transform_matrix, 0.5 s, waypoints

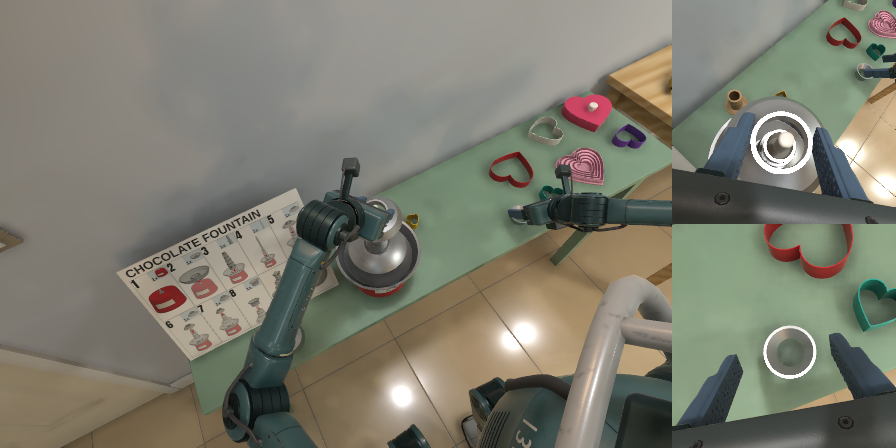R 457 -404 75, 57 -11 -82, -20 -98 -1, 80. L 529 -3 309, 34 -60 -73, -86 -51 1, 52. Base. Camera 183 171 918, 50 -13 -86, -44 -89 -13
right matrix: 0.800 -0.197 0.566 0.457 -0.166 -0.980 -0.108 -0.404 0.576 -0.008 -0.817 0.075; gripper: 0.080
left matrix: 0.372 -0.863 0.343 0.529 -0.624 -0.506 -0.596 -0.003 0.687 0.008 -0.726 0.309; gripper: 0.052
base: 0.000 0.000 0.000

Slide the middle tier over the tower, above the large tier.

right matrix: 0.800 -0.198 0.566 0.458 -0.166 -0.980 -0.108 -0.404 0.576 -0.008 -0.817 0.075
left matrix: 0.337 -0.861 0.381 0.525 -0.647 -0.505 -0.571 -0.002 0.684 -0.054 -0.727 0.284; gripper: 0.046
